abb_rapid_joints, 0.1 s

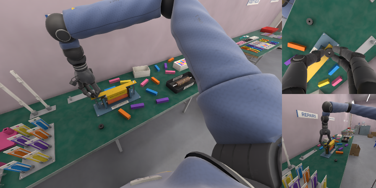R joints 110 15 -101 109 -78 16 139, 662 75 914, 1 1 -100, 72 70 1, 20, tips 0 -23 176, 15 19 178, -15 19 178. Torso joints 552. Base. Camera 132 -33 1370, 66 -26 -71, -36 -93 0
MoveAbsJ [110.4,15.1,-101.1,108.6,-78.1,16.2,139.2], vmax, fine, tool0;
g_MoveTo 20.1;
Set_thumb [0.0,-23.2,176.1];
Set_index [15.2,19.4,177.6];
Set_middle [-15.2,19.4,177.5];
Set_torso [552.2];
Set_base [0.0,0.0,0.0];

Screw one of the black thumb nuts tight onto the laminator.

MoveAbsJ [109.4,15.4,-100.0,108.3,-79.2,16.0,156.5], vmax, fine, tool0;
g_MoveTo 23.3;
Set_thumb [0.0,-25.2,176.1];
Set_index [15.2,21.5,177.7];
Set_middle [-15.2,22.0,177.5];
